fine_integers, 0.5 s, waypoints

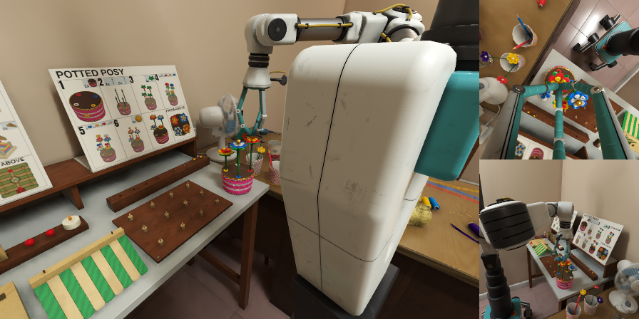R 442 -251 213, 1 1 -100, -28 96 0, 0, tips 0 -7 199, 5 3 198, -6 3 199. Base. Camera -33 245 459, 65 -61 -45, -66 -75 4
44196,-25074,21273,-4451,31014,74,0,0,-666,19903,469,256,19791,-633,304,19889,0,0,0

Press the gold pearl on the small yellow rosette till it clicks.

44081,-25112,20247,-4465,31067,42,0,0,415,19617,-732,-407,19360,843,-250,19370,-12,-3,1
